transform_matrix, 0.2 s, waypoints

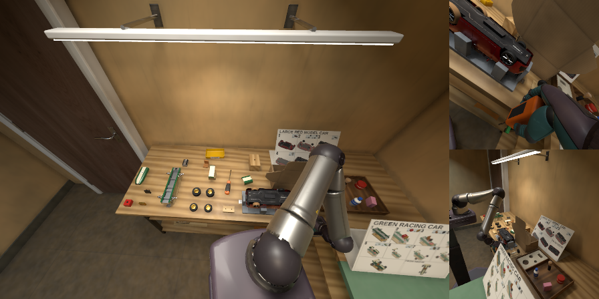R 201 -334 49, 0 0 -100, 98 -20 0, 36, tips 16 20 124, 21 71 125, 5 71 126, -13 70 122, -28 67 109. Base. Camera 20 139 927, 67 -10 -73, -15 -99 0
matrix: 0.204 0.979 0.000 0.201 0.979 -0.204 0.004 -0.334 0.004 0.000 -1.000 0.049; gripper: 0.036; thumb: 0.016 0.020 0.124; index: 0.021 0.071 0.125; middle: 0.005 0.071 0.126; ring: -0.013 0.070 0.122; little: -0.028 0.067 0.109
base: 0.000 0.000 0.000

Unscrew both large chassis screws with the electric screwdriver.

matrix: 0.199 0.980 -0.001 0.188 0.980 -0.199 0.000 -0.331 0.000 -0.001 -1.000 0.069; gripper: 0.021; thumb: 0.017 0.055 0.113; index: 0.021 0.053 0.120; middle: 0.005 0.060 0.122; ring: -0.013 0.065 0.121
